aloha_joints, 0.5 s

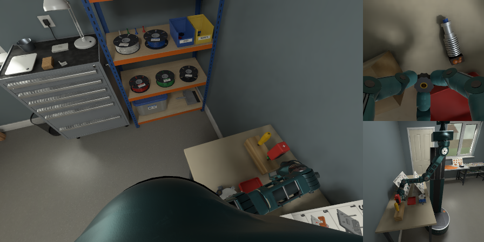R joints 82 28 64 23 -58 144, 194 -506 75, 2 0 -100, -62 78 -1, 20, tips 0 -18 152, 16 9 152, -16 9 152. Torso joints 828. Base. Camera 100 -17 861, 55 -13 -82, -23 -97 0
[1.427, 0.494, 1.122, 0.406, -1.021, 2.513, 0.14, 0.000, -0.018, 0.152, 0.016, 0.009, 0.152, -0.016, 0.009, 0.152, 0.828, 0.000, 0.000, 0.000]

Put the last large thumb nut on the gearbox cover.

[1.448, 0.328, 1.557, 0.541, -1.441, 2.284, 0.03, 0.000, -0.006, 0.147, 0.001, 0.000, 0.144, 0.000, -0.001, 0.143, 0.828, 0.000, 0.000, 0.000]
